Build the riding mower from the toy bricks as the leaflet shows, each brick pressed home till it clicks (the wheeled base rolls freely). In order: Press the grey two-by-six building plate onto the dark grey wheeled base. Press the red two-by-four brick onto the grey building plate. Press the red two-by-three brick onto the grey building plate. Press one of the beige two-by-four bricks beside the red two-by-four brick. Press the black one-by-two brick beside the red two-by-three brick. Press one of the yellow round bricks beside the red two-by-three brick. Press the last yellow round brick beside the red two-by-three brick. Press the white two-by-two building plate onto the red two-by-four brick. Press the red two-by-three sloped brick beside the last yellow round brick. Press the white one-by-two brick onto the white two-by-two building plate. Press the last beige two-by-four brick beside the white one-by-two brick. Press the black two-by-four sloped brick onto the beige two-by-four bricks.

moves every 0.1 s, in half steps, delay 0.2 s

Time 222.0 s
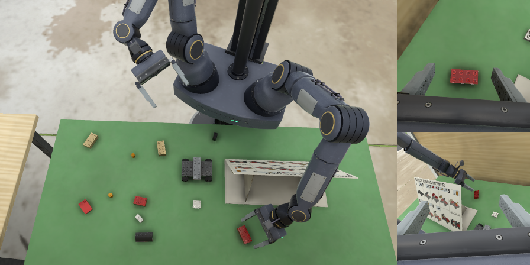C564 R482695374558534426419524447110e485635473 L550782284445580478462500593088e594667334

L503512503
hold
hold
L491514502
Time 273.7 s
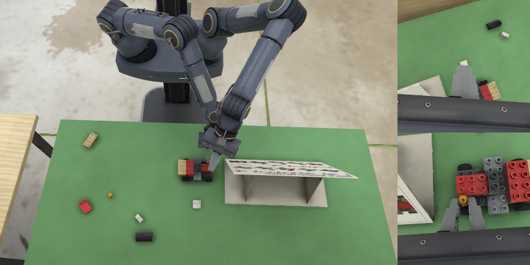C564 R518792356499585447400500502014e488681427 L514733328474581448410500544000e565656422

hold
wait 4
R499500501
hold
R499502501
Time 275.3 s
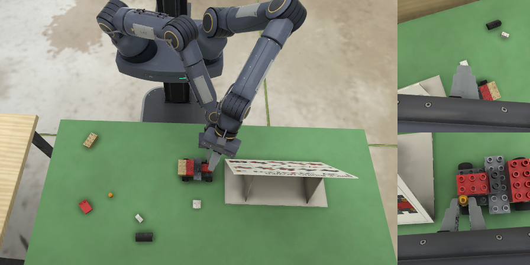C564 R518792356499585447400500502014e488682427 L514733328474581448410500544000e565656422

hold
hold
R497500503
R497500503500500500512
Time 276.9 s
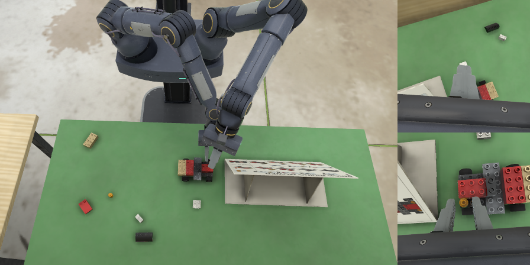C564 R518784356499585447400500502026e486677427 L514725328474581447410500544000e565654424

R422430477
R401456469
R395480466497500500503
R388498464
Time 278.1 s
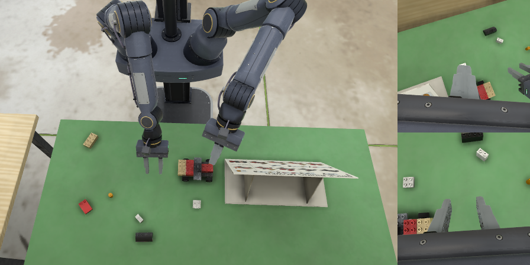C564 R460770337499583444400500502038e455658416 L514718328474581448410500544000e565652427

R390516465
R394522467
R395528469
R402544470497500500500
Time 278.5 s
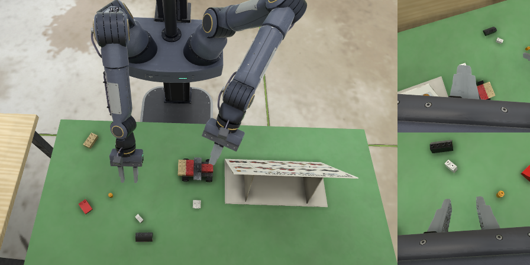C564 R437774329499583444400500502038e440661408 L514718328474581448410500544000e565652427

R413558474e449558462
R447564484
R475558493
R494536500
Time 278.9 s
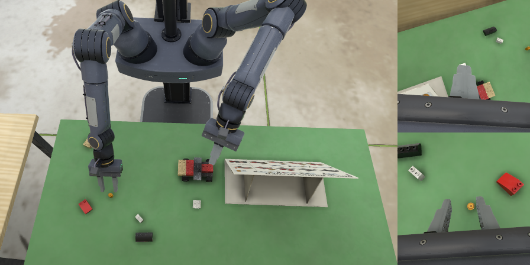C564 R418784323499582443400500502038e425669400 L514718328474581448410500544000e565653427

R500512503
hold
hold
hold
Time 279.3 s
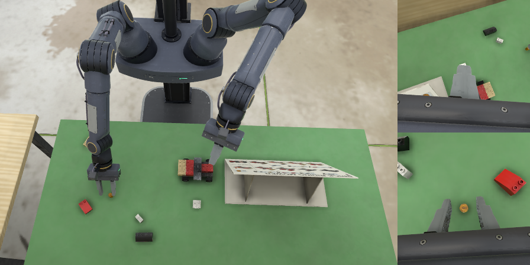C564 R416791322499582443400500502038e427676396 L514718328474581448410500544000e565653427

hold
R501500501
R503500503
hold
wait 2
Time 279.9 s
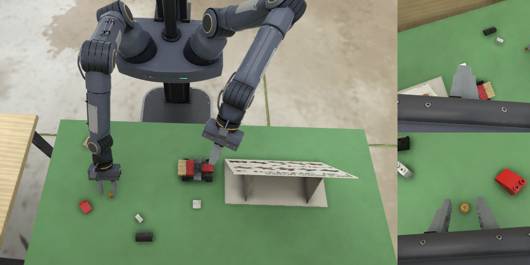C564 R417791322499582443400500502038e428677396 L514718328474581448410500544000e565653427

R499516499
R499530493
R499536493
R500530497
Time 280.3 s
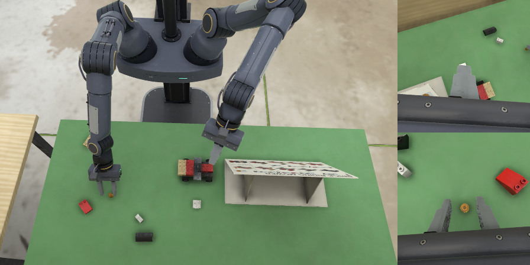C564 R417792322499582443400500502038e428678396 L514718328474581448410500544000e565653427

R500524503
R500518503
hold
R500502500
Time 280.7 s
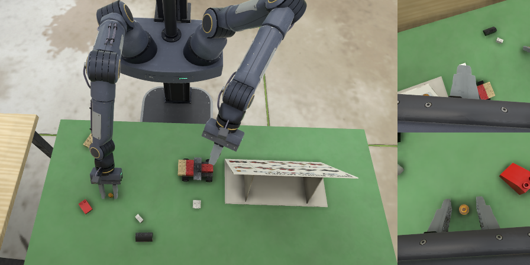C564 R417799321499582443400500502038e430684393 L514718328474581448410500544000e565653427

hold
R500500503500500500462
hold
hold
hold
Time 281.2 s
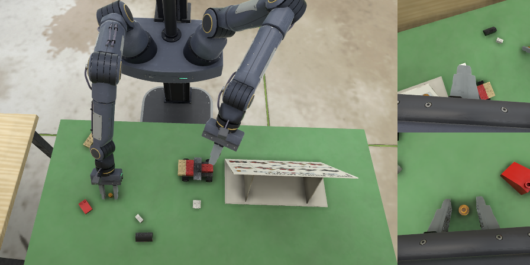C564 R417800321499582443400500502038e431686393 L514718328474581448410500544000e565653427

hold
hold
hold
hold
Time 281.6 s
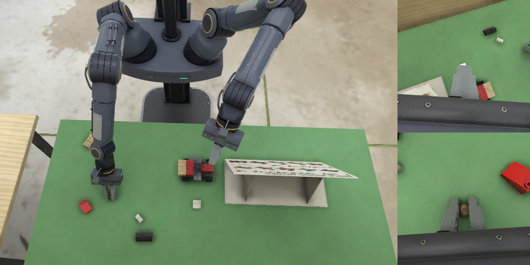C564 R417800321499582443400500502014e431686393 L514718328474581448410500544000e565653427

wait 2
R513472505
R529448508
R562442514
R590456521
R607468522
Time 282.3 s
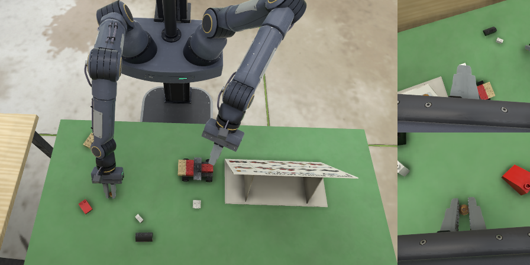C564 R418797321499582443400500502014e432681395 L513718328474581448410500544000e565653427

R611476523
R609484525
R612488525
R614486523
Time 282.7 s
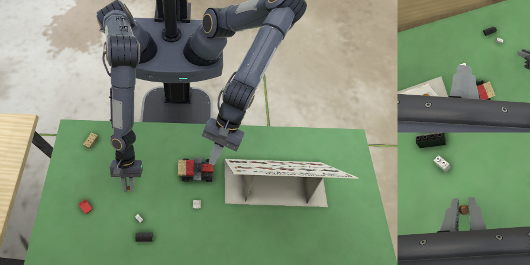C564 R440788325499582443400500502014e448674401 L514718328474581448410500544000e565653427

R608486523
R609488525
R612488525
R611488523
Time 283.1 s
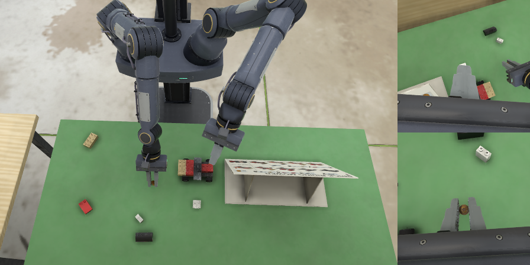C564 R463785330499582443400500502014e463673409 L514718328474581448410500544000e565653427

R614486523499500499500
R612488525
R609488525
R608494523
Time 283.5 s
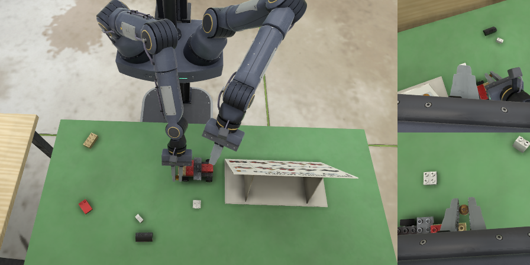C564 R487783335499582443400500502014e473674416 L514718328474581448410500544000e565653427

R604498522e522528504
R584510518
R557518512
R529516508
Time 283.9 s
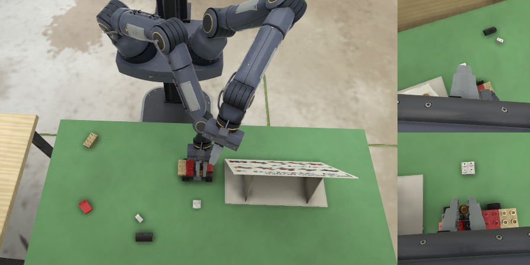C564 R510782339499582442400500502014e480679420 L514718328474581448410500544000e565653427

R510504505
hold
hold
hold
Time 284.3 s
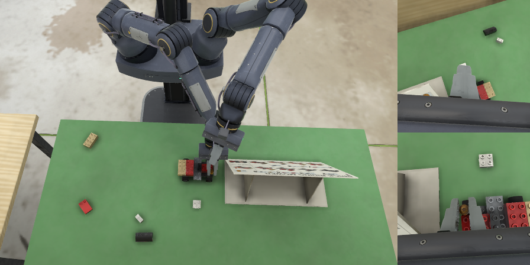C564 R518785341499582442400500502014e483684420 L514718328474581448410500544000e565652426

hold
hold
R497498500
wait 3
R497504503
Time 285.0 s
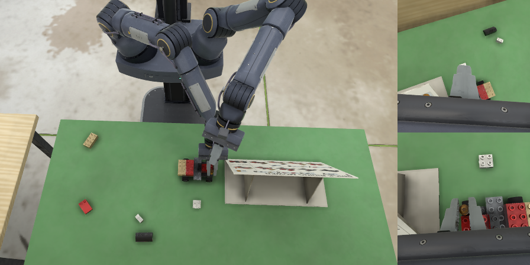C564 R518785341499582442400500502014e483684420 L514718328474581448410500544000e565652426

R497512503
R497518503
R499516501
R498516504
R498516504
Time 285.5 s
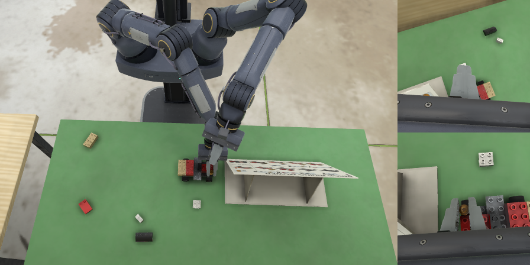C564 R518787341499582442400500502014e483685419 L514718328474581448410500544000e565652426

R498510504
R499504501
hold
R499500501
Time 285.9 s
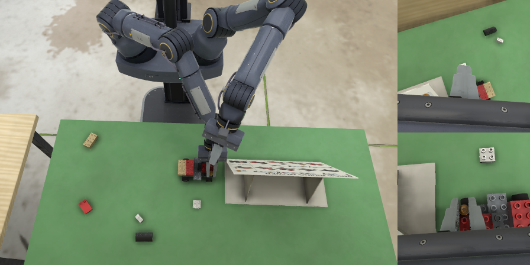C564 R518791341499582442400500502014e484688419 L514718328474581448410500544000e565652426

R500502503
hold
R497500503
R497500503
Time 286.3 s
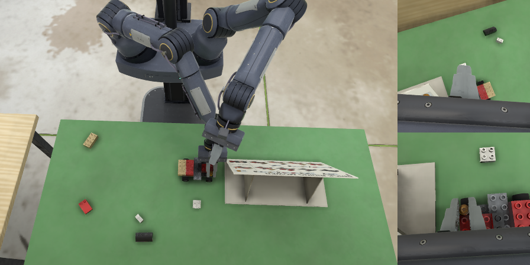C564 R518791341499582442400500502014e484688419 L514718328474581448410500544000e565652426

hold
hold
hold
R497504503
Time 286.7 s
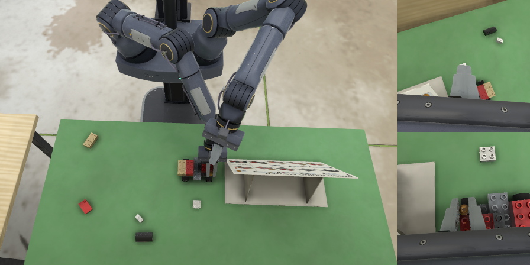C564 R518792341499582442400500502014e485688419 L514718328474581448410500544000e565652426

R497508503
R497508503501502501500
hold
hold
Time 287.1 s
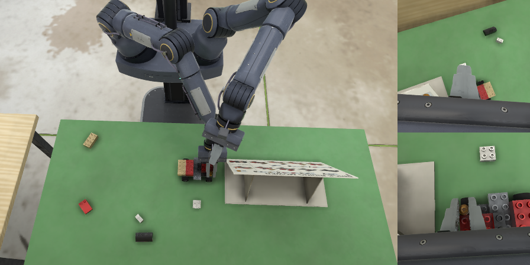C564 R518792341499582442400500502014e485689419 L514718328474581448410500544000e565652426

R497502503
hold
hold
R497500503
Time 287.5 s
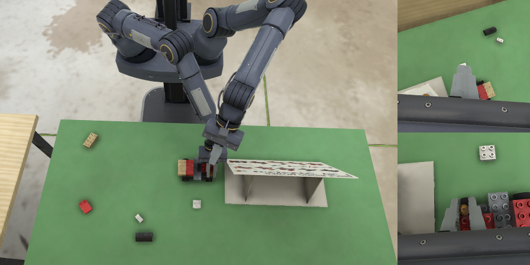C564 R518792341498582442400500502014e485689419 L514718328474581448410500544000e565652426

R497498503500500500513
hold
hold
R499498501
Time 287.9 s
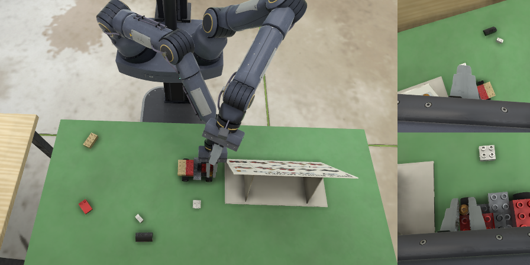C564 R518792341498582442400500502014e485689419 L514718328474581448410500544000e565653426

hold
hold
hold
R497468503
R494436503499500499511
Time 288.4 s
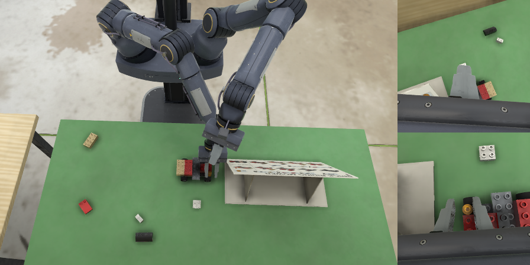C564 R518792341498582443400500502027e485689419 L514718328474581448410500544000e565652426

R484412509
R467412514500502500521
R448446499e470446506
R436492475500502500513e474486483
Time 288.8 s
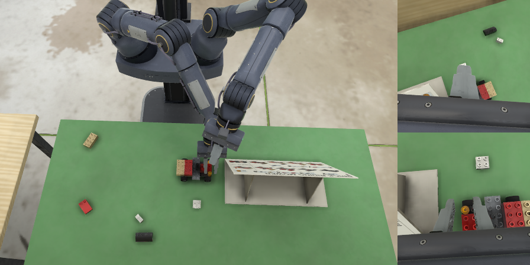C564 R516779342499581442400500502035e482680420 L514718328474581448410500544000e565652427

R447530442e474532454
R470544417500502500500e470566432
R484552406e472590428
R490550409500502500500
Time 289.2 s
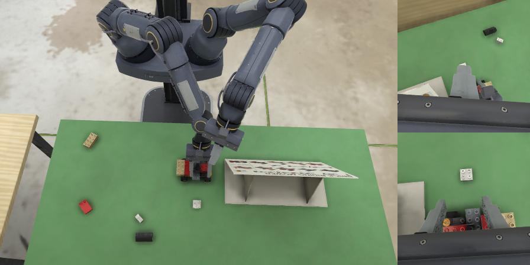C564 R506779334498582442400500504055e476675418 L514718328474581448410500544000e565653426

R490548427
R492542447
R497524473
hold
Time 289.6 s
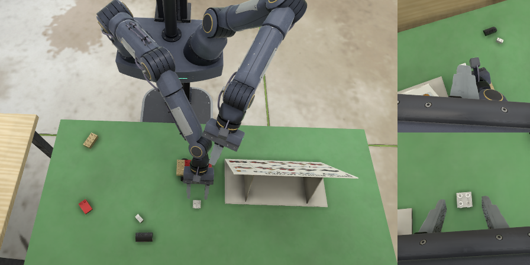C564 R503790317497582443400500505055e470694404 L514718328474581448410500544000e565652427

hold
hold
hold
hold
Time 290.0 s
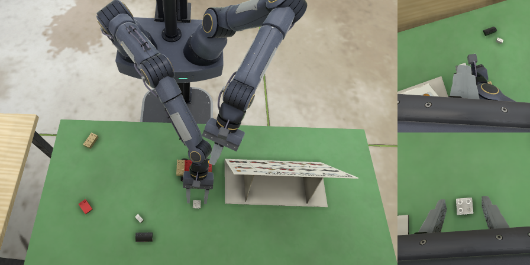C564 R504792315497582443400500505055e469700402 L514718328474581448410500544000e565652427

R499514496
R498530491
R497536494
R499530499
R497524503
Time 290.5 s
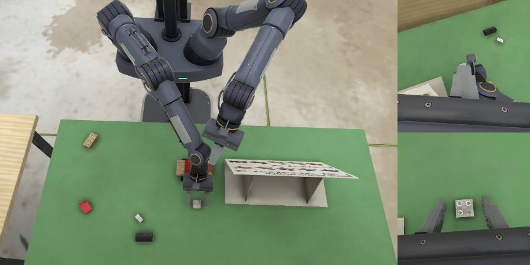C564 R503796313497582443400500505055e468704402 L514718328474581448410500544000e565652427

R497518503
R497510503
R499502501
hold
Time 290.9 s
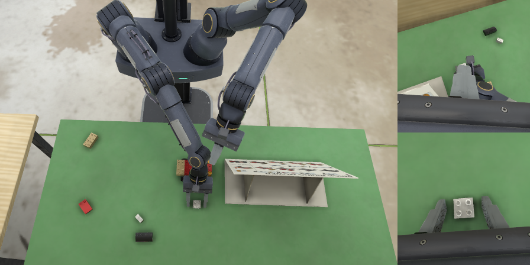C564 R503801313497582443400500505055e468709401 L514718328474581448410500544000e565652427

R500498503500500500460
R500498503500500500460
R500498503500500500460
R497498503
R497498503499500499460
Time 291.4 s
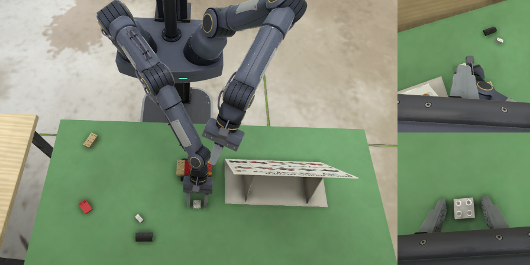C564 R504801313497582442400500505055e468710401 L514718328474581448410500544000e565652427

hold
hold
hold
hold
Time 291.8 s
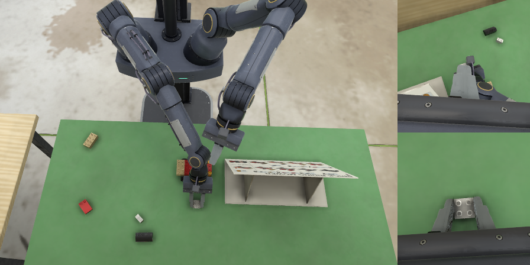C564 R503801313497582442400500505030e469710401 L514718328474581448410500544000e565652427

hold
R497474508500498500500
R495452513500494500500
R498450515500482500500
R496468520500470500500
R496476522500462500500
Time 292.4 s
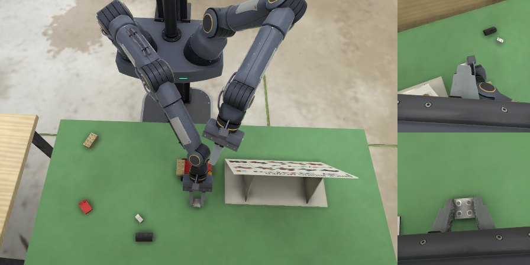C564 R503796314499581442400500503030e468704402 L514718328474581448410500544000e565652427

R498480524500462500500e462456491
R496482525501462499500e455464487
R497482527501462499500
R496482528500462500500
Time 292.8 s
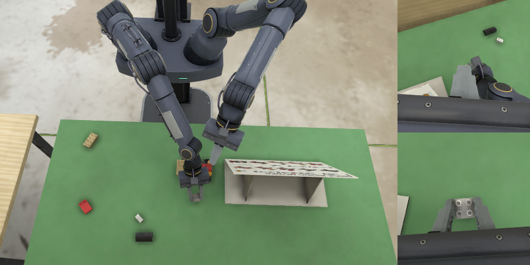C564 R503791318512581443402500479030e462692400 L514718328474581448410500544000e565653427

R496486531500462500500
R496488531500462500500
R494486529500462500500
R496488531500462500500
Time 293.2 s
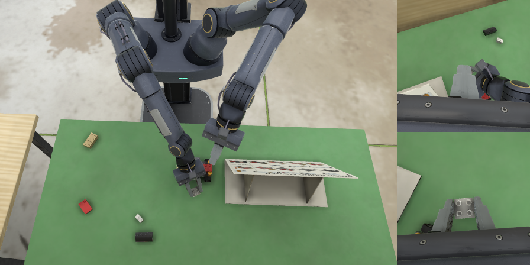C564 R503788324527582449412500453030e451686397 L514718328474581448410500544000e565653427

R494488532501462499500
R494488532501462499500
R494490532500462500500
R493490534500462500500
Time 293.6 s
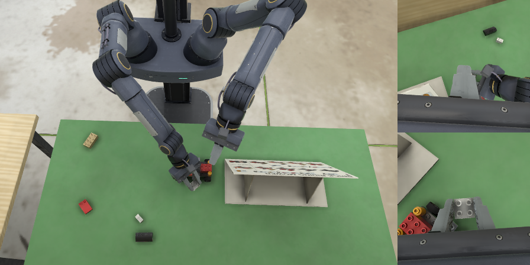C564 R502786330540582458428500431030e434687393 L514718328474581448410500544000e565653427

R494492535500462500500
R493492534500462500500
R493492534500462500500
R493490534500462500500
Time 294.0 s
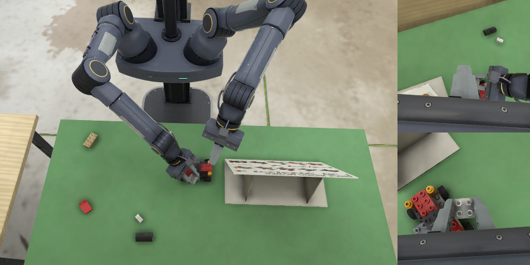C564 R501784335548582469446500416030e417694391 L514718328474581448410500544000e565653427

R494492535500462500500
R491494535501462499500
R491498535501462499500
R493508534500468500500
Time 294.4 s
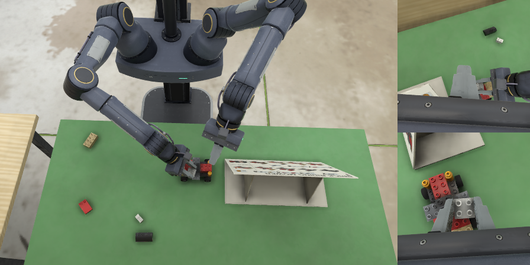C564 R500782343555582485474499403030e407702391 L514718328474581448410500544000e565653427

R494516529500478500500
R495512521500488500500
R497504508
hold
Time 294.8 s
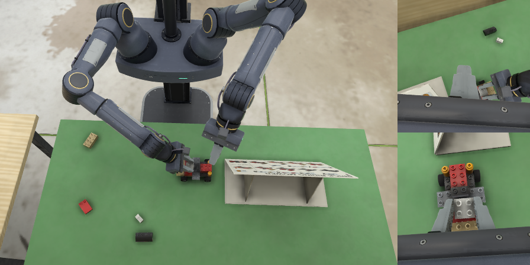C564 R498783349557582497495500400030e403709391 L514718328474581448410500544000e565653427

hold
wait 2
R496502501
R491504502
R491508502
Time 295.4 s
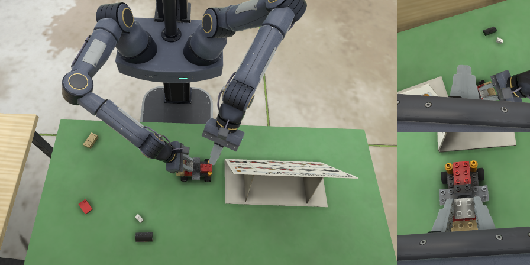C564 R498784350558582499498500400030e403709391 L514718328474581448410500544000e565653427

R497510503e504502499
R500510503
hold
R499502501
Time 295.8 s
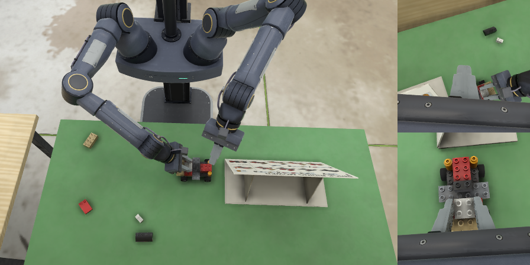C564 R497787350558582499498500400030e402710391 L514718328474581448410500544000e565653427

hold
R499502501
R499502501
hold
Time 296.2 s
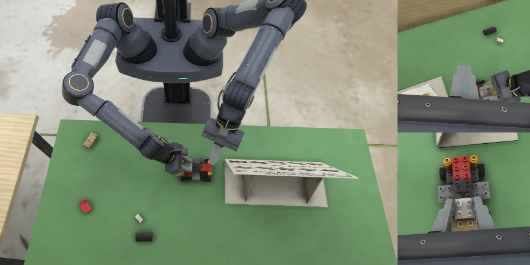C564 R497787350558582499498500400030e403710391 L514718328474581448410500544000e565653427

hold
hold
hold
R499506501499500501500
R497512503
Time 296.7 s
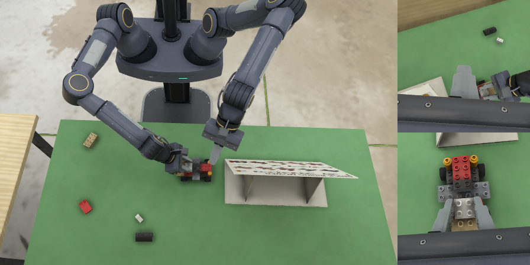C564 R497787350558582499499500400030e403710391 L514718328474581448410500544000e565653427

R497514503500500503500
R496518501
hold
hold
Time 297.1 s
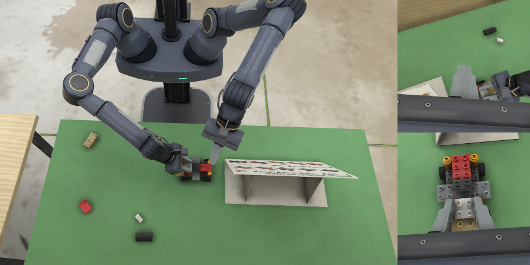C564 R497788350557582499499500400030e403711391 L514718328474581448410500544000e565653427

R497508503
R499504501500500500500
R500502503
hold
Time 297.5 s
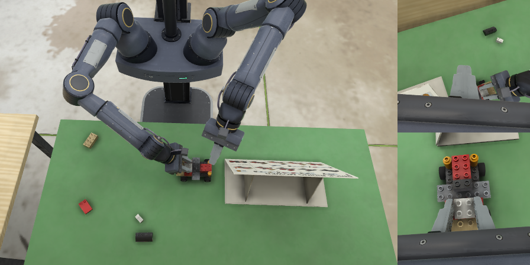C564 R497788350557582499499500400030e403711391 L514718328474581448410500544000e565653426

hold
hold
hold
hold
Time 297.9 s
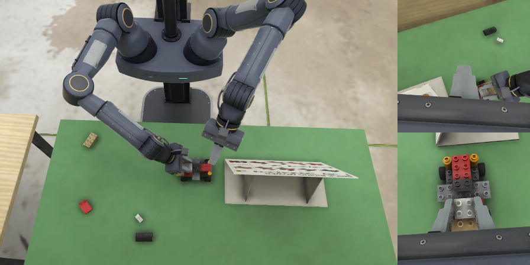C564 R497788350558582499499500400030e403711391 L514718328474581448410500544000e565653427

hold
R499500501
R499498501500500500512
hold
hold
